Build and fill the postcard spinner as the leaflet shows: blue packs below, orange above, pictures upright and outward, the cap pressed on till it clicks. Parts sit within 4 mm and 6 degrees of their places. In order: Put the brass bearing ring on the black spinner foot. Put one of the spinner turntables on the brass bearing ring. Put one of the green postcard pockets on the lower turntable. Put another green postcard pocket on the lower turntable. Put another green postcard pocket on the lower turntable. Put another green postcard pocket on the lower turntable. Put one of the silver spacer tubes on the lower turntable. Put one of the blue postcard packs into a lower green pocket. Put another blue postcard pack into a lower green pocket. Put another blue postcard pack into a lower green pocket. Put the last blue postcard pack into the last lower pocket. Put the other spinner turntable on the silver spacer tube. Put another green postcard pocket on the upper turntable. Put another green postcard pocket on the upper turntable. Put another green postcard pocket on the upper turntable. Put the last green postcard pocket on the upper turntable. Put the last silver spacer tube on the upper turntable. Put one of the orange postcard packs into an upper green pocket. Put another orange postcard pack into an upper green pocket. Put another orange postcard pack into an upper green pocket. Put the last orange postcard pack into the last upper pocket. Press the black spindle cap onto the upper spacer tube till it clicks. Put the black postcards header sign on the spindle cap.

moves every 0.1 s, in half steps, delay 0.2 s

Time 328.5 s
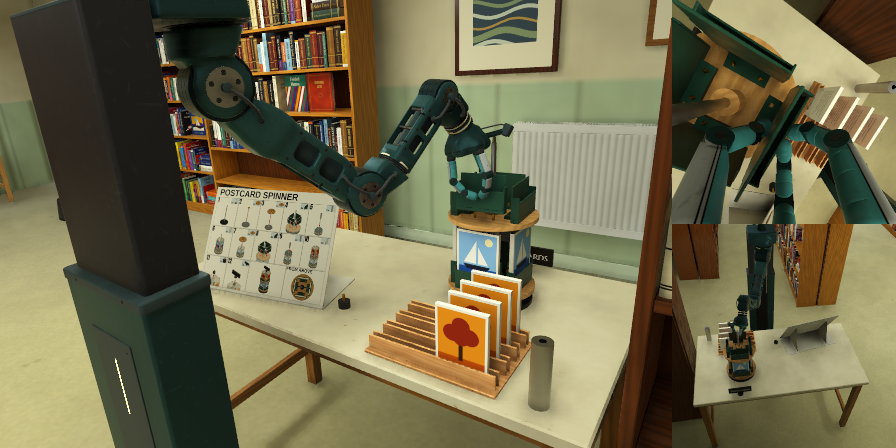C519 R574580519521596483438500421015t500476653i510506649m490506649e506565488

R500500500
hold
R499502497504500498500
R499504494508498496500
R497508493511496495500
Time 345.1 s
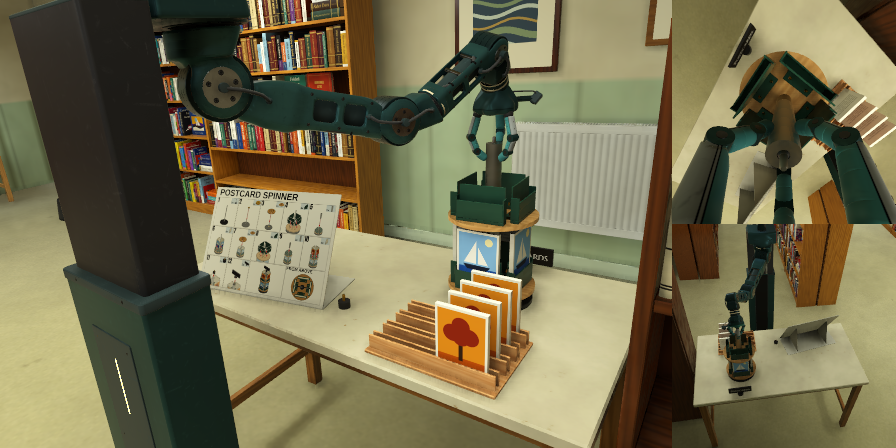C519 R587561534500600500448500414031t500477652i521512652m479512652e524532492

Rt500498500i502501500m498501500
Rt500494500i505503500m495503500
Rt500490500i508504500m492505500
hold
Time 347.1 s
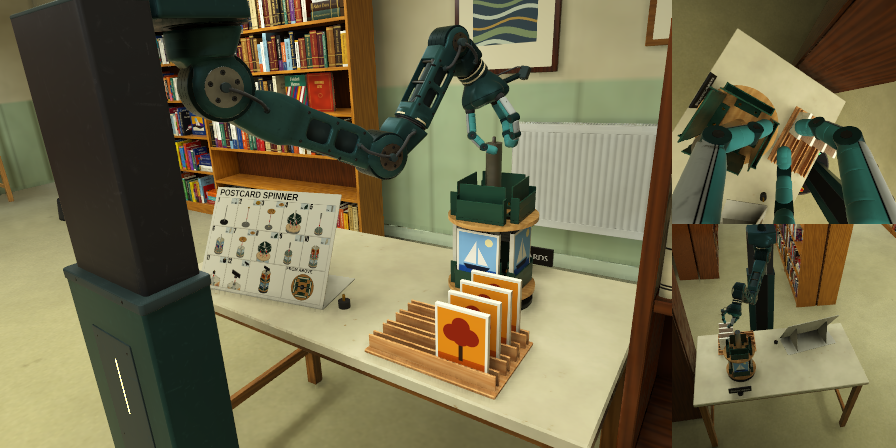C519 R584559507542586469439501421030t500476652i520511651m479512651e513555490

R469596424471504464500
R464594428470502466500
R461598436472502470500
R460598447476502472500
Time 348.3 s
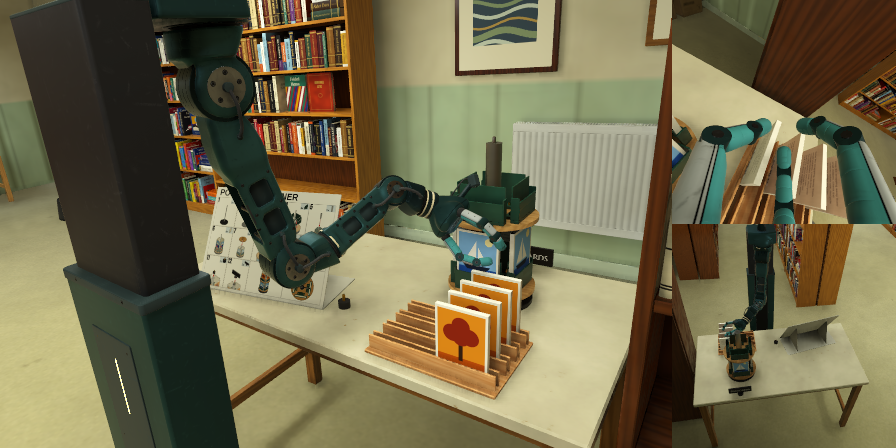C519 R572600484568550446438500421035t500474652i522513653m478513653e469591467

R500492493509502511500
R501492491517502521500
R501498491520502528500
R499504494518500524500
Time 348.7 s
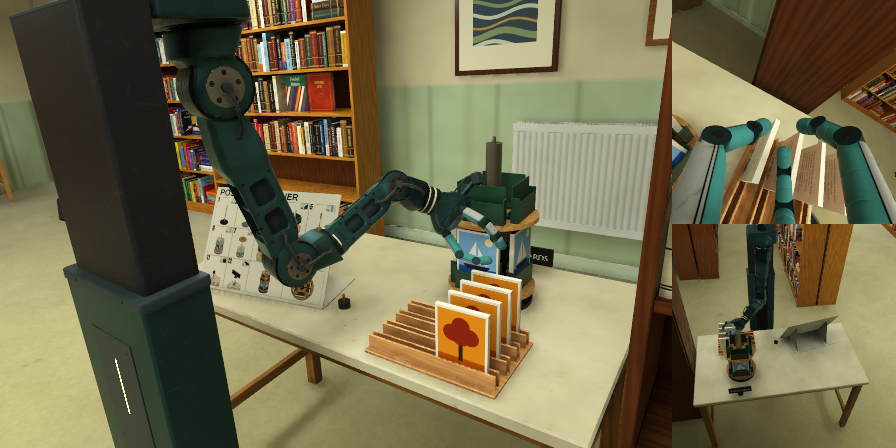C519 R572599483563559449437500422035t500474652i522513653m478513653e472590468

R497508498512498515500
R498506499504498508500
hold
hold
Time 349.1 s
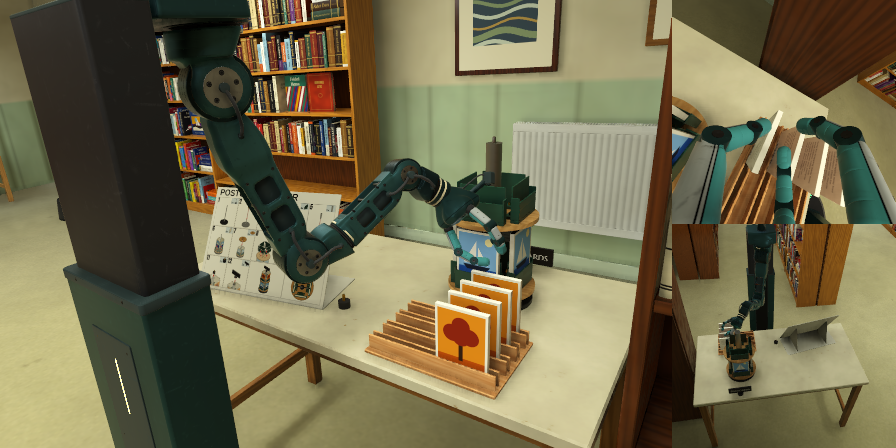C519 R572600482555570456438499422035t500474652i522513653m478513653e476589468

hold
hold
hold
R500502500
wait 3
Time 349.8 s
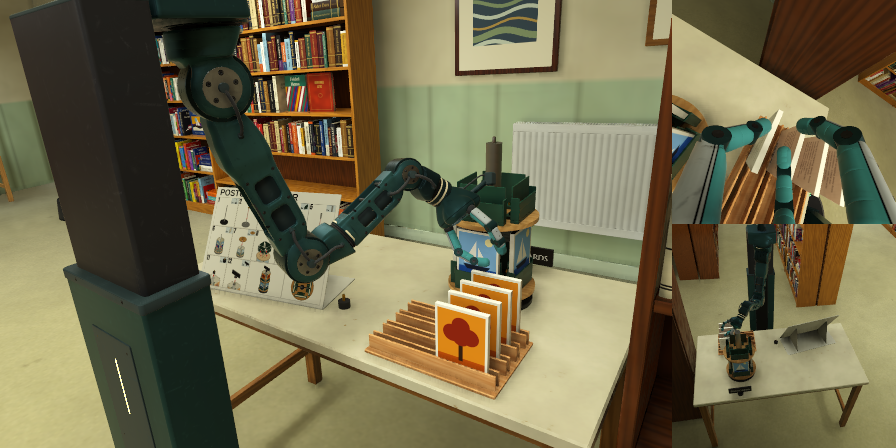C519 R572601482555570455438499422035t500474652i522513653m478513653e476589468

R500518500
R499538502503502499500
R497558501
R498568499
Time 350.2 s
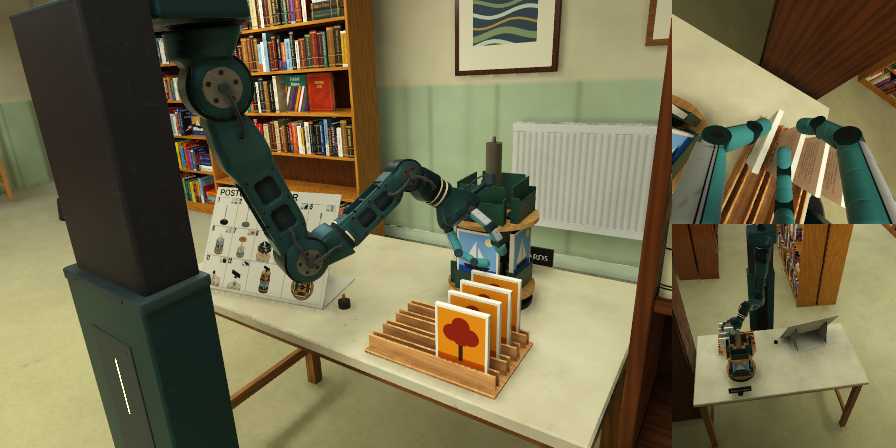C519 R572603482555571455438499422035t500474652i522513653m478513653e474589467

R500564500
R500550500t500503500i497498500m503498500
R499536502t500505500i495497500m505497500
R500524500
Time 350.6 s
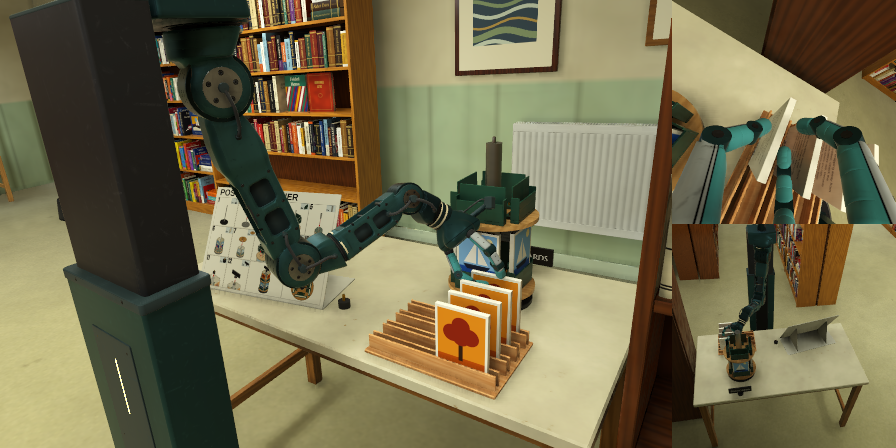C519 R572617482555571456437500422034t500474652i522513653m478513653e471590466

R500512500t500505500i495497500m505497500
Rt500505500i495497500m505497500
Rt500505500i495497500m505497500
Rt500505500i495497500m505497500
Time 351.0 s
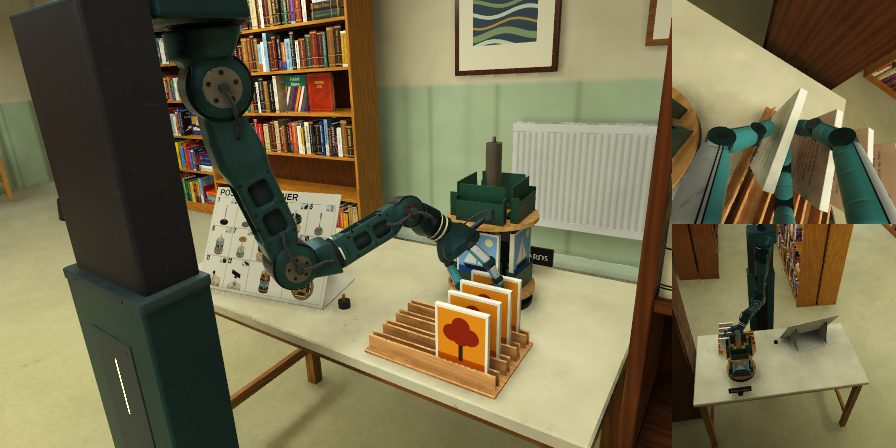C519 R572620482555571456437500422023t500480652i517510653m483510653e470591466

Rt500505500i495497500m505497500
Rt500500499i499499499m506497499
Rt500499499m506496499
Rm507496499
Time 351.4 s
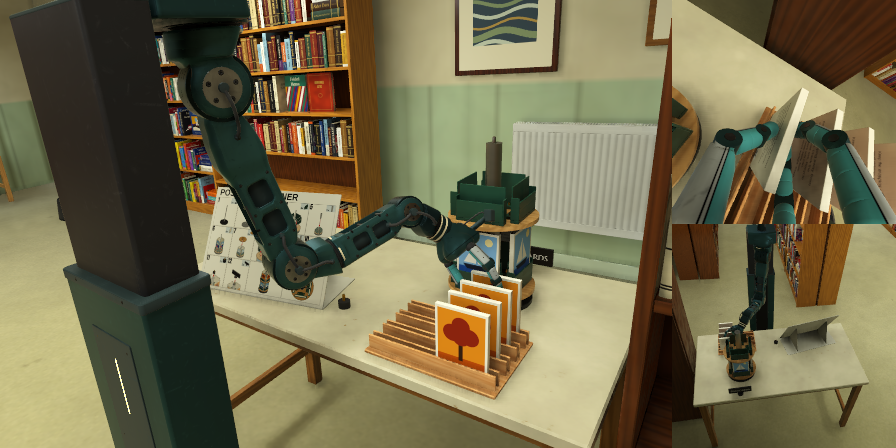C519 R572620482555571456437500422014t500483653i513507654m488507654e470591465

Rm506496499
Ri499500500m503498499
Rt500507497i492496496m509495494
Rt500513494i486492492m515491489
Rt500517492i482490489m519489486
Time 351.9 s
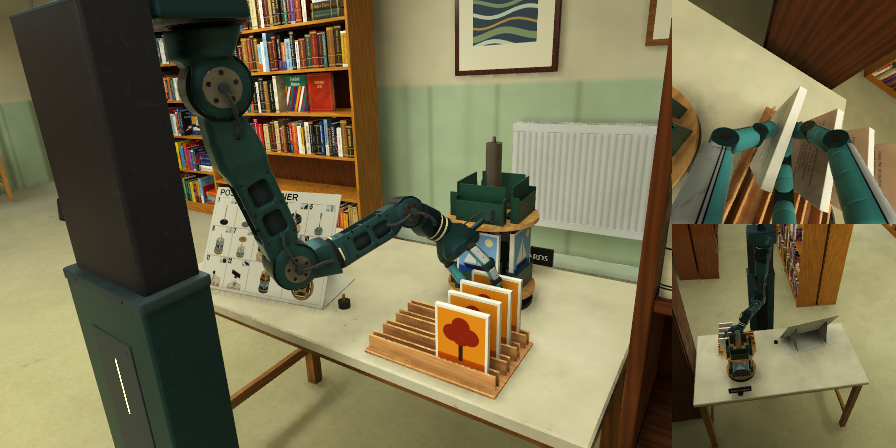C519 R572620482555571456437500422012t500481653i512507652m492505654e470591465

Ri487492491
Ri488493492
hold
R500498500
R500496500
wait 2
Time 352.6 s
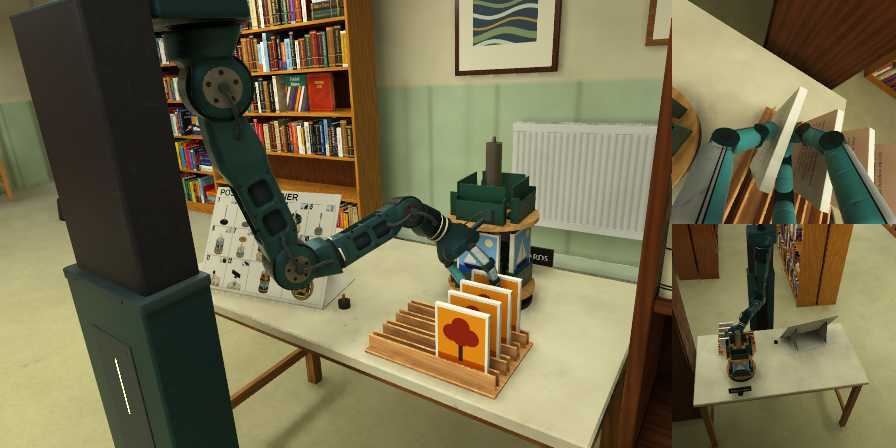C519 R572620482555571456437500422005t500482652i506504649m494503652e470591465

hold
R499484502
R499466502
R500444500t500516492i489493493m516489488
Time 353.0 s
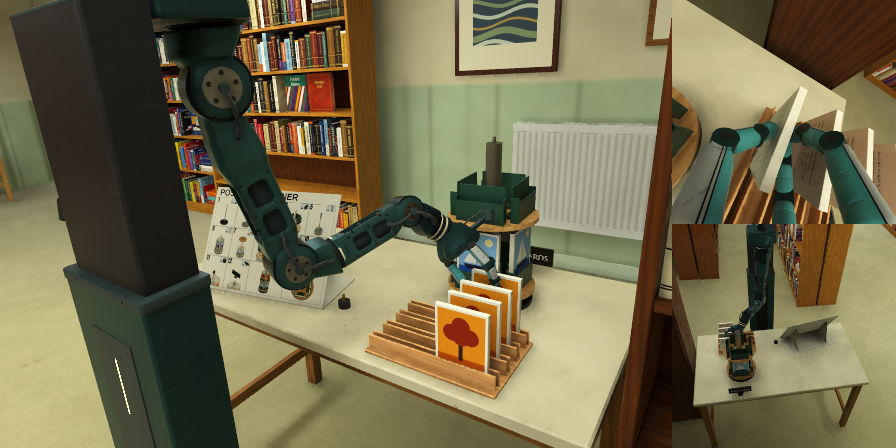C519 R572619482555571456437500422005t500482652i506504649m494503652e471591466

R500426500m516489488
R499408502501496503500m516489488
R500398507500490507500i487493492
R507390519498476511500
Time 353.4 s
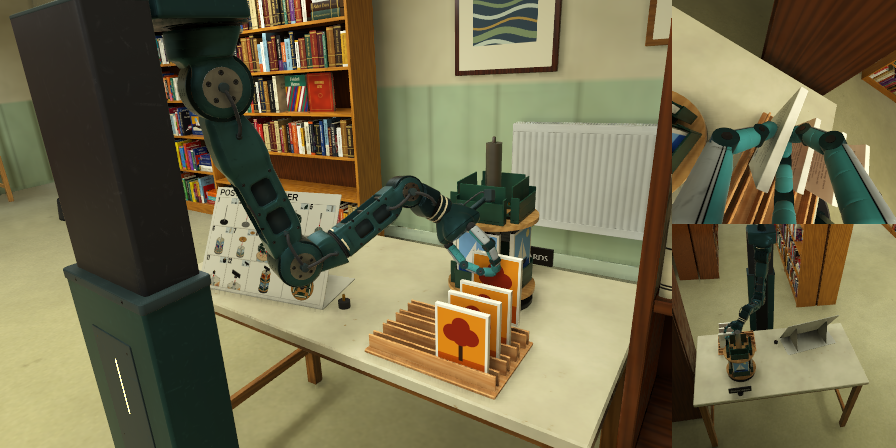C519 R572604482555571457438500421005t500482652i506504649m494503652e474589467

R518390531497462515500
R528390538496452517500
R537392542497446515500
R544396541496444509500
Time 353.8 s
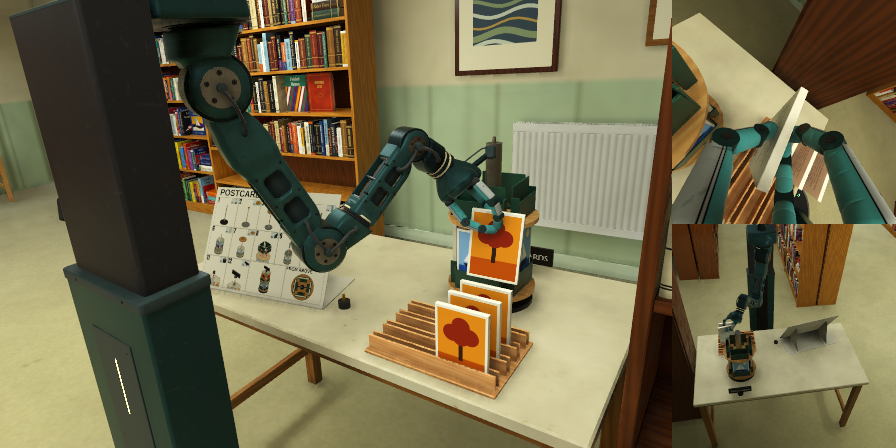C519 R576579489558576472464493407004t500482652i506504649m494503652e490582472

R548398539497442505500
R550398540499438502500
R550402540503436499500
R548404539505436496500
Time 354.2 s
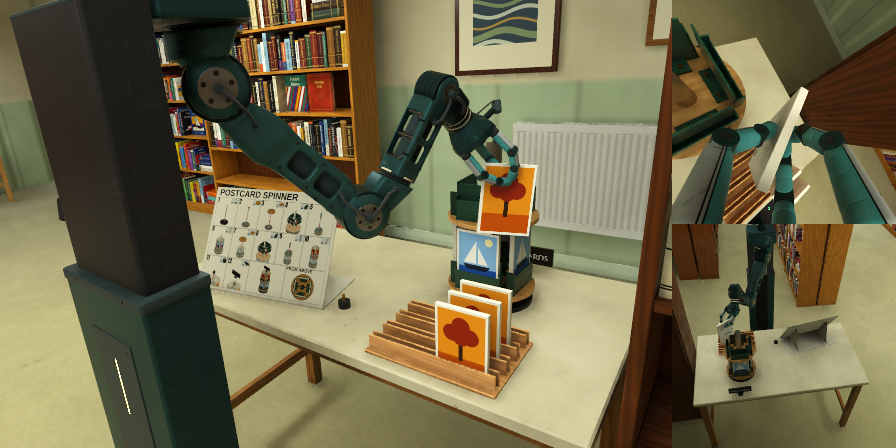C519 R585560498562578493501490400004t500482652i506504649m494503652e510566473

R545410537510438492500
R541418537515438488500
R533428537519440489500
R528442538525442488500
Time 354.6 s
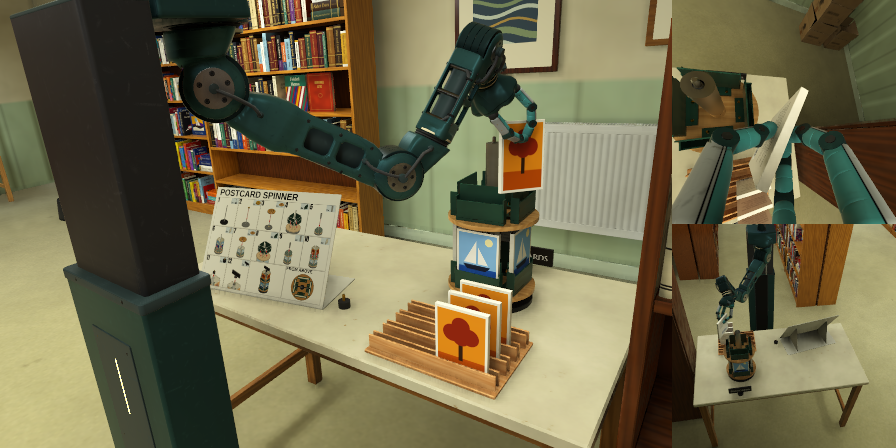C519 R594542507562574526545494411004t500482652i506504649m494503652e524548469

R523462537528448487500
R518498531525460491500
R512526525521472494500
R507538514512486496500
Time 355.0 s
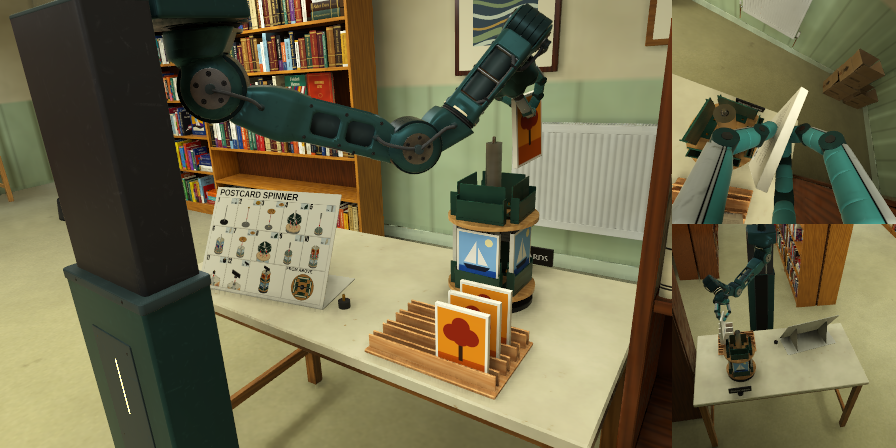C519 R599534515551561560574503433004t500482652i506504649m494503652e530538464

R503532507506494499500
R499520502
hold
hold
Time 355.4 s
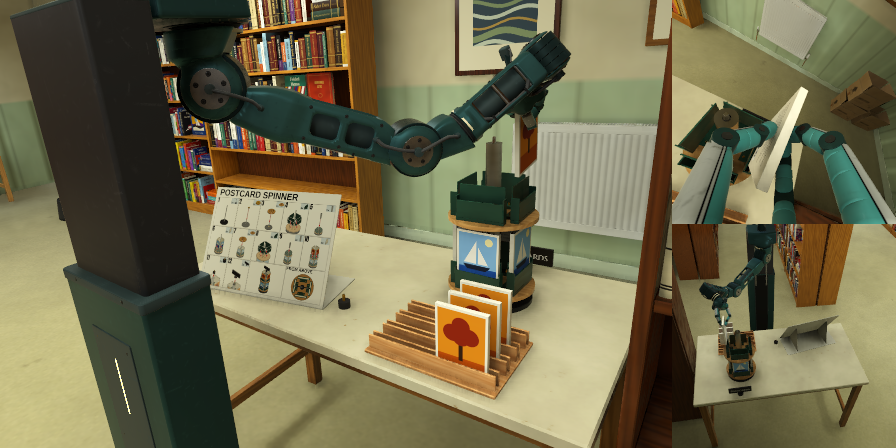C519 R600540518547557567579507439004t500482652i506504649m494503652e529540463

hold
R500504500498496496500
R501510498497492493500
R501518498499492494500
R498524499
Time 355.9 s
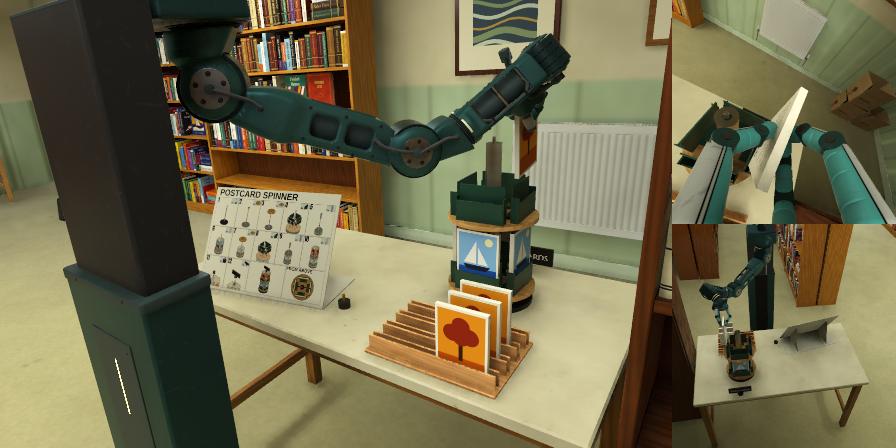C519 R600541517547557568580504441004t500482652i506504649m494503652e529540463

R497528501
R496530502
R495528504
R492524504
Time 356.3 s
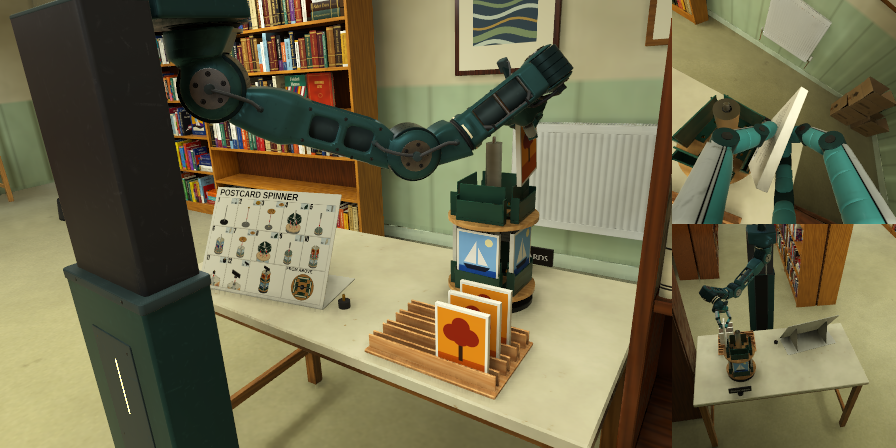C519 R600546517546556568581503442004t500482652i506504649m494503652e528543463

R493520503
R494516498
R493512493
R492508490
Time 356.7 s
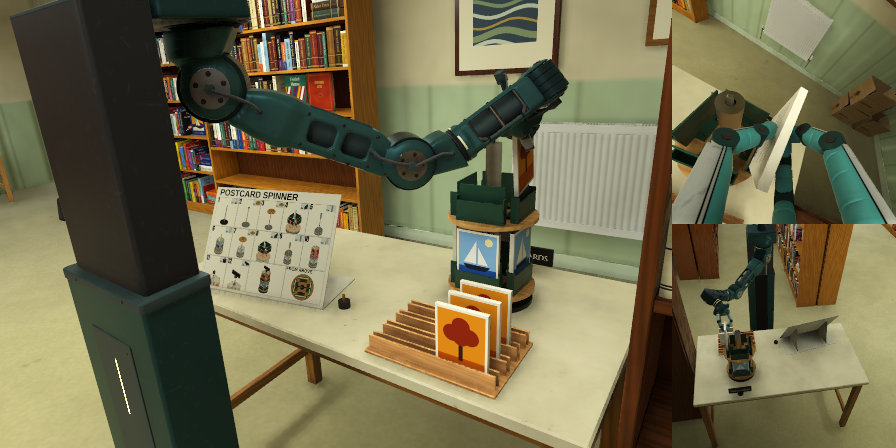C519 R599551518546556568581503442004t500482652i506504649m494503652e526547463

R496504492497498501500
R500502500492498504500
R506502509489500509500
R512504518485500512500
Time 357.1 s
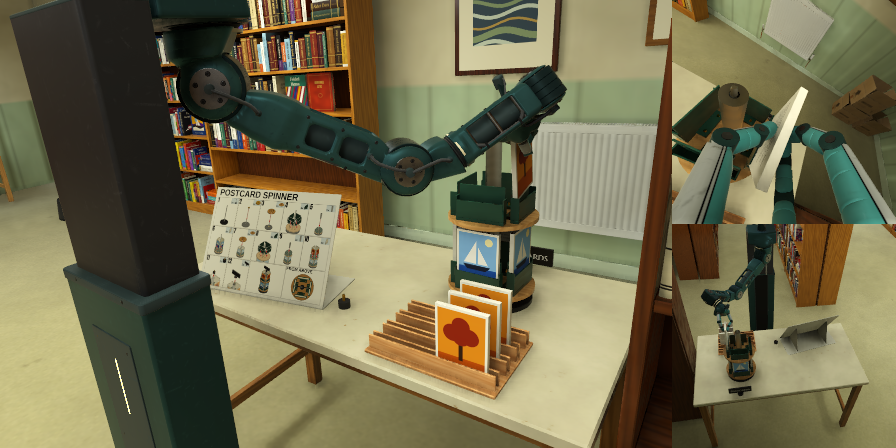C519 R598553516546557568582503443004t500482652i506504649m494503652e526547462

R512510518485500512500
R510516514487500508500
R509526508491500506500
R508532506
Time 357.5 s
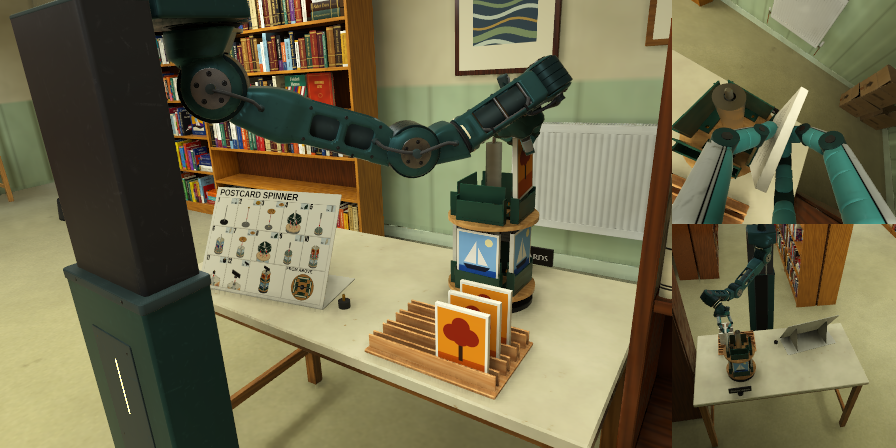C519 R600555519541567562582503442004t500482652i506504649m494503652e529538466

R507532504
R503530502
R502524501
R500518500
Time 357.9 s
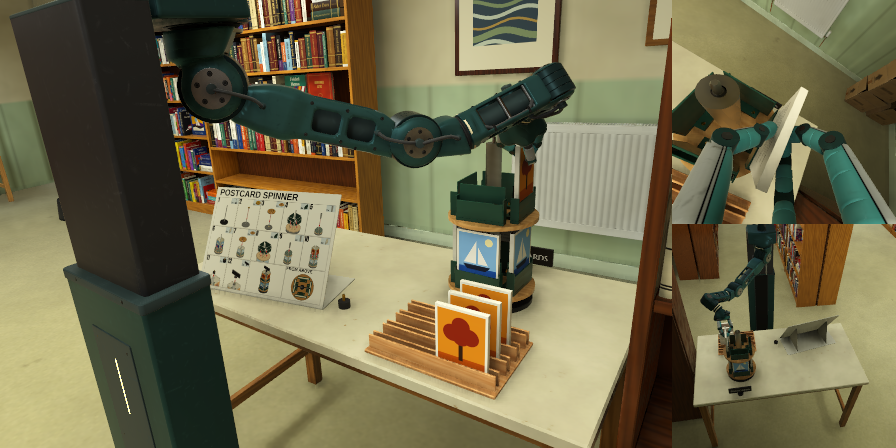C519 R602563521539570560582503443004t500482652i506504649m494503652e530538467

R498510499
hold
hold
Rt500512495i491495494m513492492
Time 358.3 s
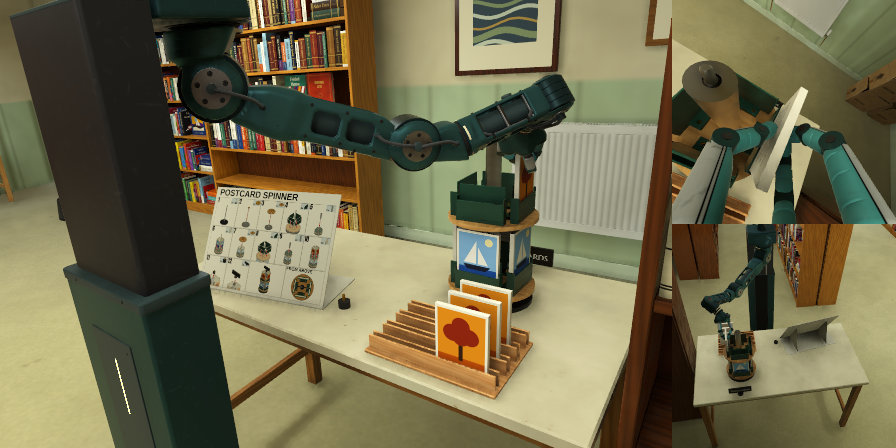C519 R602565521539570560582503442004t500482652i506504649m494503652e529539467

R500498500t500504498i497498498m505497497
Rt500499500i501500500m499500500
Rt500499500i501501500m499501500
Rt500499500i502501500m498501500
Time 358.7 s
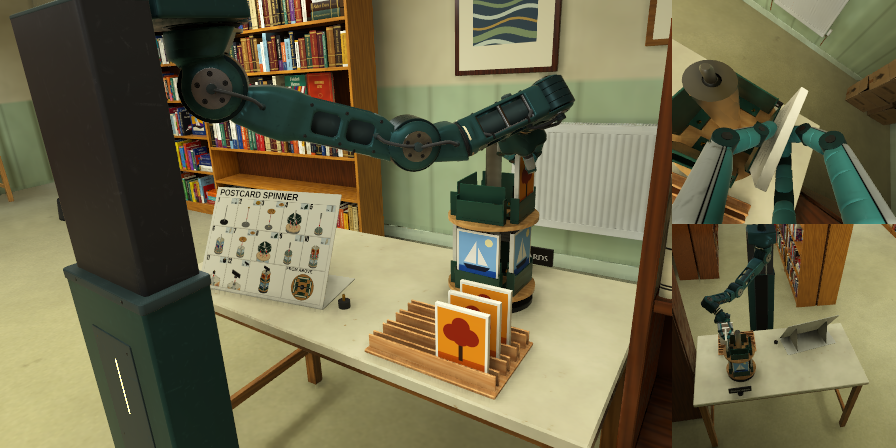C519 R602565521539570560582503442007t500481653i507504650m493504652e529539467

Rt500498500i502501500
Rt500495499i507504500m493504499
Rt500490499i513507502m486508500
Rt500493499
Rt500497500i509505502
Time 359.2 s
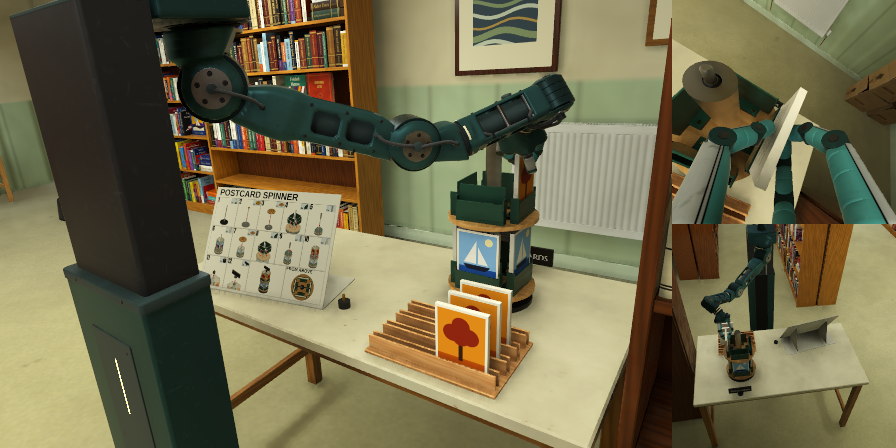C519 R602565521539570560582503442016t500477653i511506650m490506651e529539467

R500498500t500502500
R500486500
R500470500t500502500
R500448500
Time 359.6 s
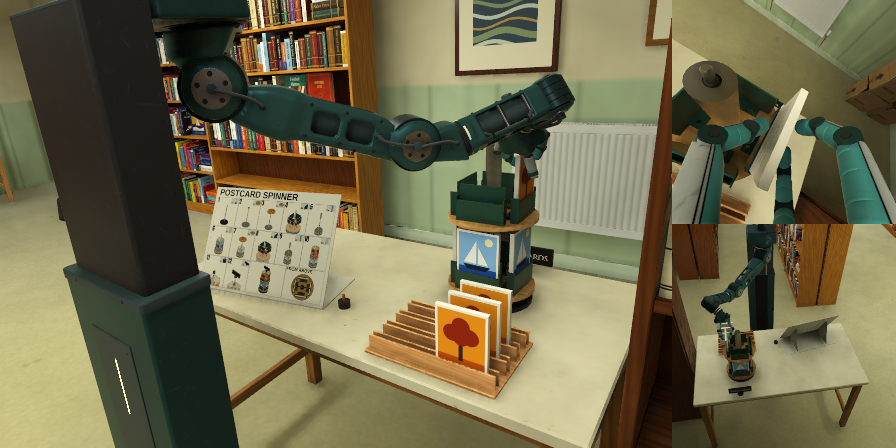C519 R602564521539570560582503442035t500473652i522513652m478513652e529538467

R500430500
R498416499500502500500m499500500
R499412494497506501500
R497426479491516503500
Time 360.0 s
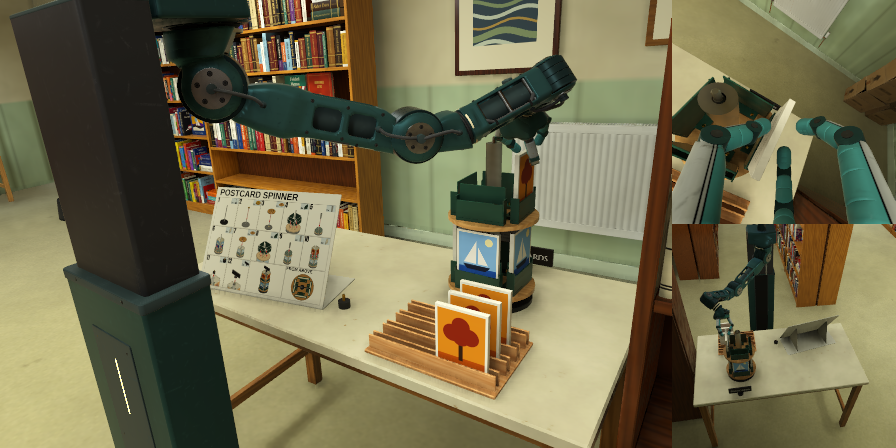C519 R602553521540570560582503442035t500474652i522513652m478513652e531532467

R495450463483530508500
R492480451477544506500
R487506448475554505500
R478528450477560502500
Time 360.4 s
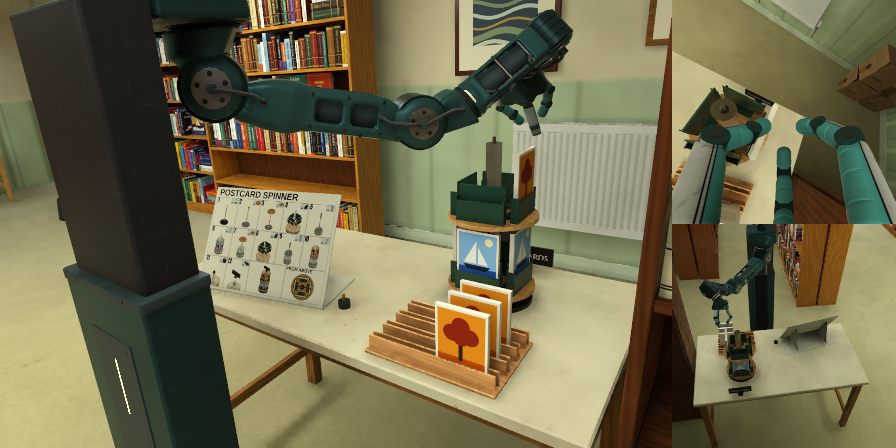C519 R601539515546576546571500430035t500474652i522513652m477513652e532532468

R474540452481562499500
R465552451486564496500
R457560450490566493500
R443568448496566492500
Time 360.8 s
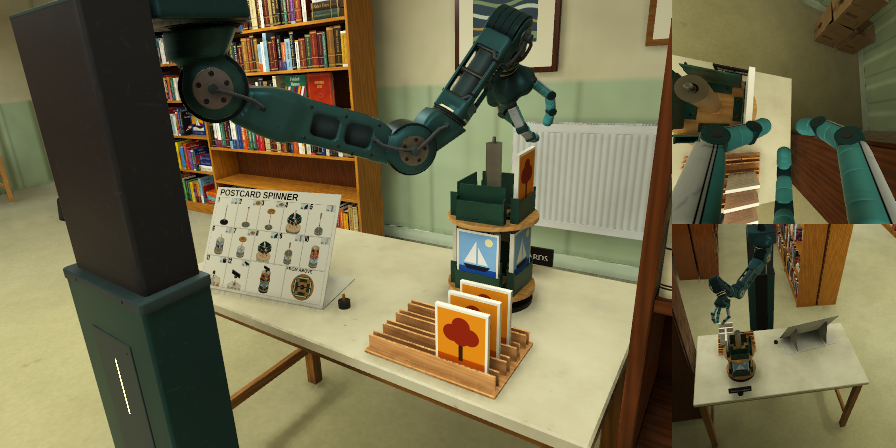C519 R597546503558581512535488407035t500474652i522513652m477513652e524548471

R438574449499564490500
R433580446503562488500
R433582446507558486500
R432584447508552484500
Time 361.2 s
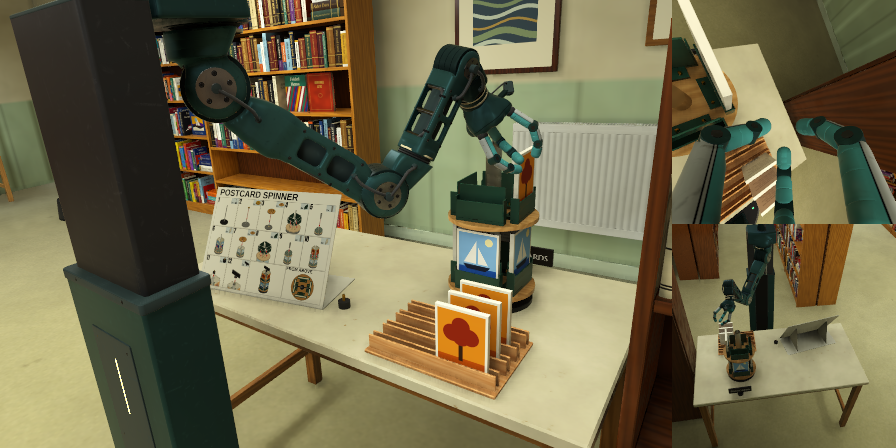C519 R585560491561577482488486402035t500474652i522513652m477513652e508569473

R433586449507548486500
R441592451506542487500
R451596458505534489500
R466592468503524492500
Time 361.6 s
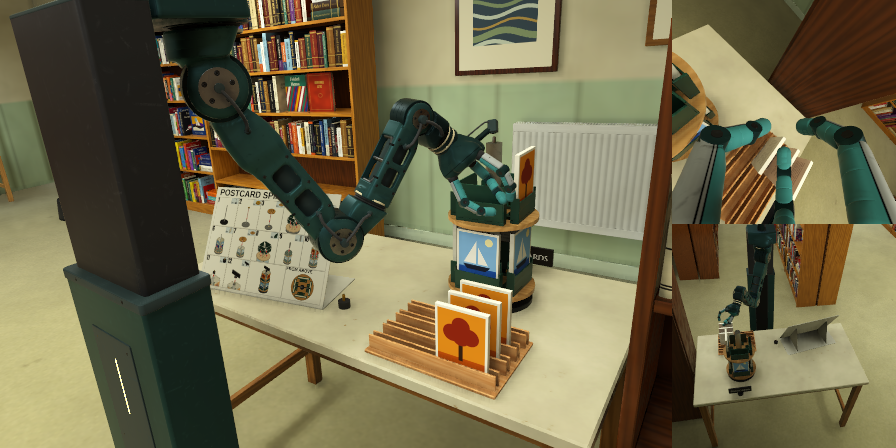C519 R571578479558573464452495413035t500474652i522513652m477513652e484586468

R479582481502516497500
R491562492501508498500
R497542498
R498522499
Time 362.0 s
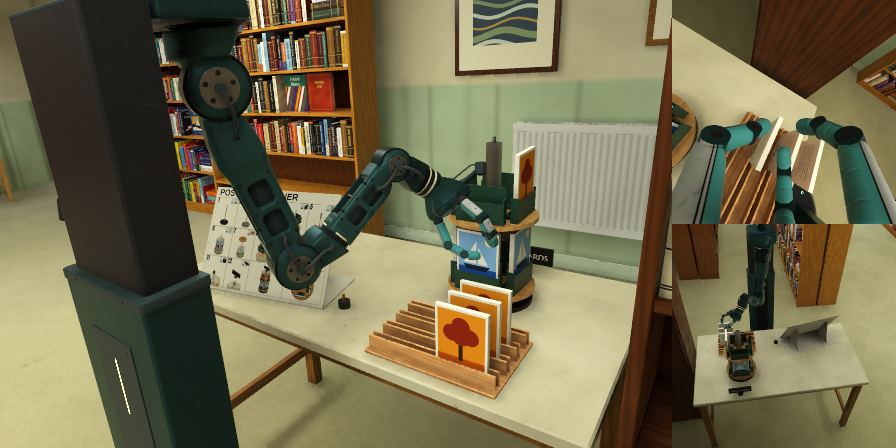C519 R564596473555571456438500421035t500474652i522513652m477513652e469591463

hold
hold
R500500500
hold
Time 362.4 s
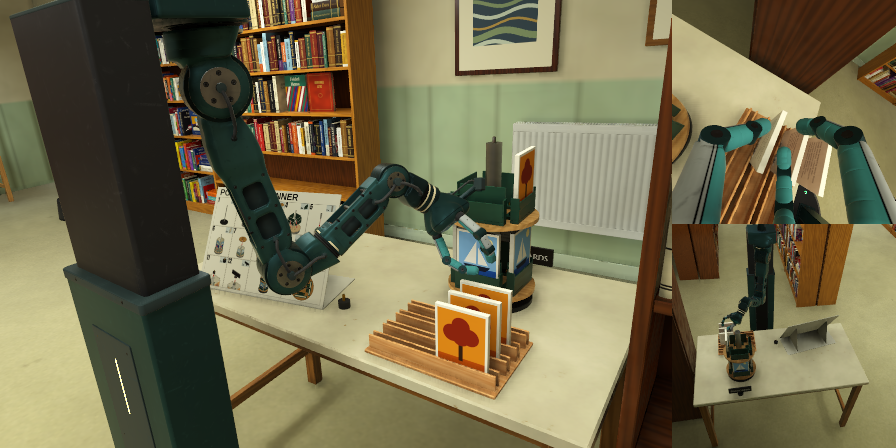C519 R564600473555571456438500422035t500474652i522513652m477513652e468592463

R498500496
R495500489499500502500
hold
R498500496
hold
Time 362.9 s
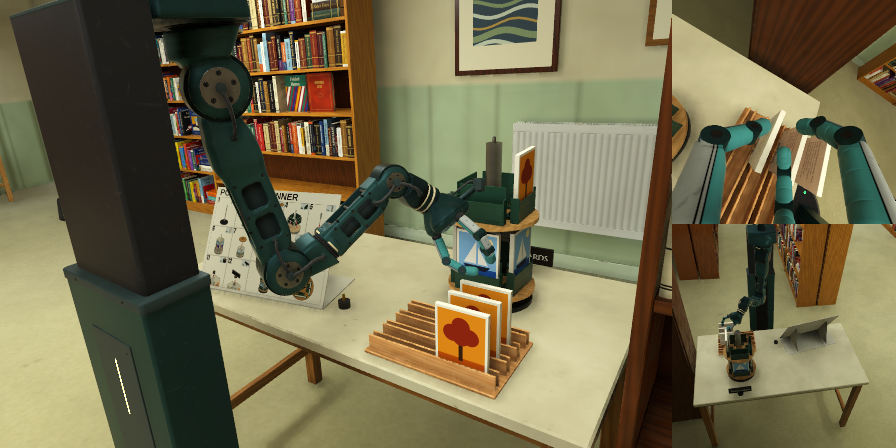C519 R563600472555571456438499422035t500474652i522513652m477513652e467592462

hold
R500516500
R500536500501500498500
R500558500
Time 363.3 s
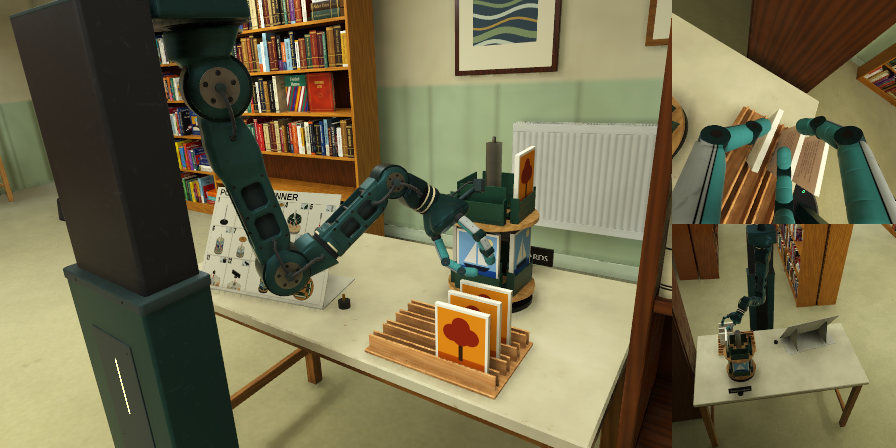C519 R563602471555571456438499422035t500474652i522513652m477513652e466592462

R500570500
R500564500
R499552502t500502500i499499500m502499500
R500534500t500504500i497498500m504498500
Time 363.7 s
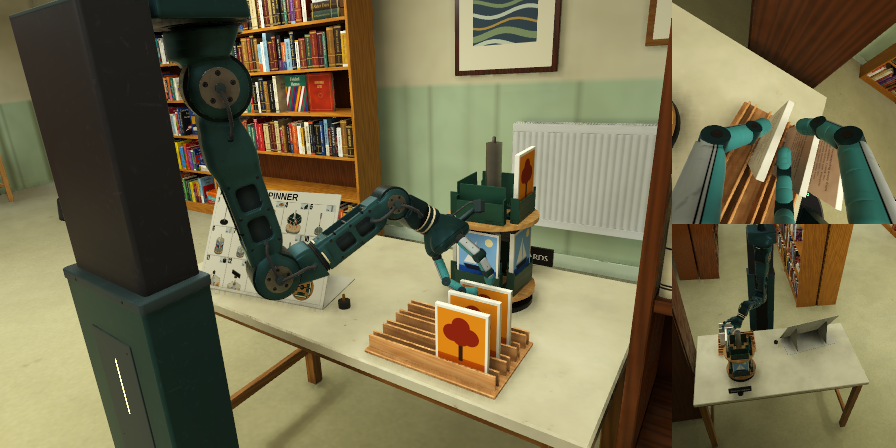C519 R563614471555571456438500422035t500474652i522513652m477513652e462593460

R500524500
R498512499t500504500i497498500m504498500
Rt500504500i497498500m504498500
Rt500504500i497498500m504498500
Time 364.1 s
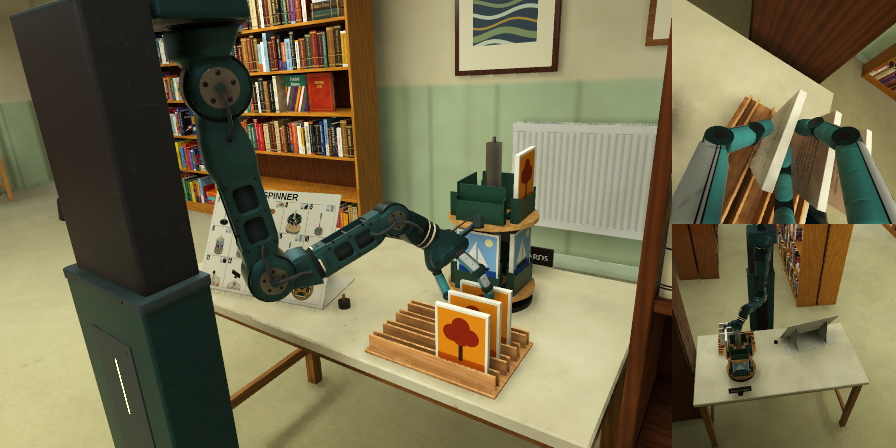C519 R563620471555571456438500422027t500478652i519511652m481511652e460593460

Rt500504500i497498500m504498500
Rt500504500i497498500m504498500
Rt500504500i497498500m504498500
Rt500504500i497498500m504498500
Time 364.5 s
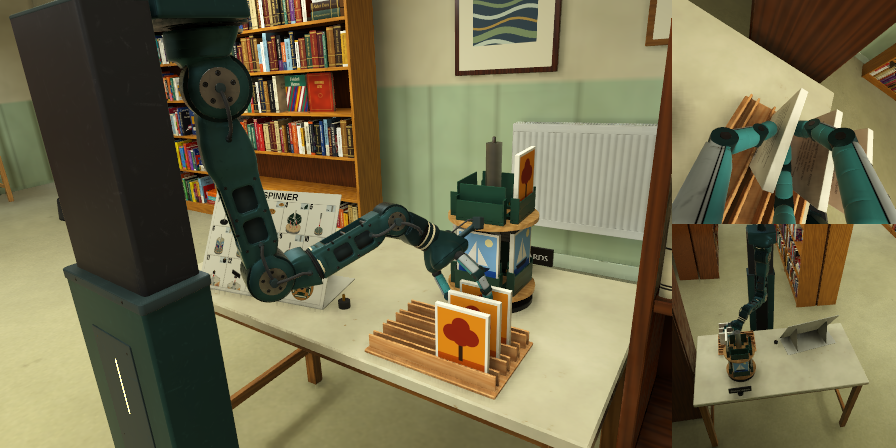C519 R563620471555571456438500422019t500483652i516509652m485509652e460593460

Rt500499500i496498500m499500500
Ri496498500m499500500
Ri496497500
Ri495497500
Ri495497500
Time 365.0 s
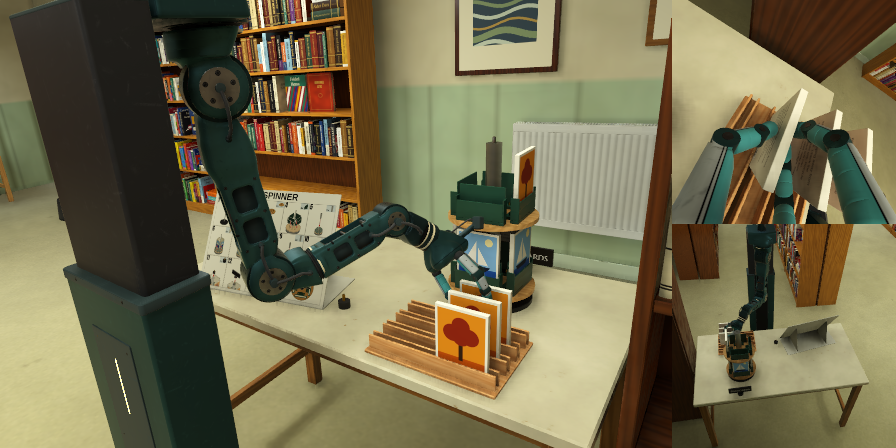C519 R563620471555571456438500422016t500482653i512507653m486508653e460593460

Ri495497500
Rt500506498i493496496m507496497
Rt500512495i487493491m514492492
Rt500517492i482490486m519489488
R500502500i484490488m513492491
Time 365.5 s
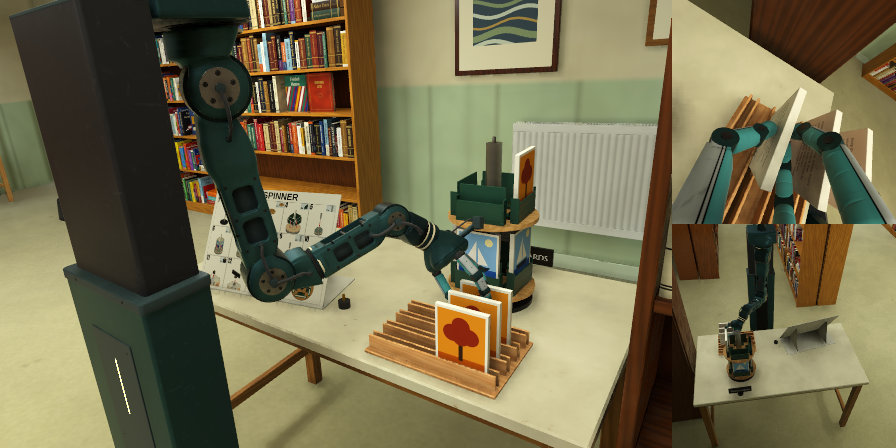C519 R563620471555571456438500422011t500482653i508505653m488507652e460593460

Rt500517492m511494494
Rt500516492i486491490m510494494
Ri486490490m509494494
Ri486490490m509493494
Ri487490490m509493494
R500492500i487490490m509493494
R500478500t500517492i487489491m509493495
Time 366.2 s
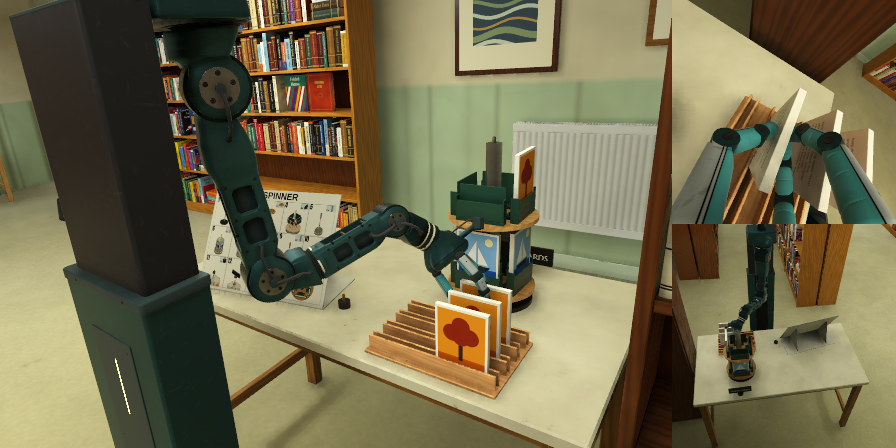C519 R563620471555571456438500422005t500483652i506504651m493504649e460593460

R502454501i487489491m508493495
R502434501i487489490m508492494
R499414504498500499500t500516492i484491488m513493491
R499400509497500501500
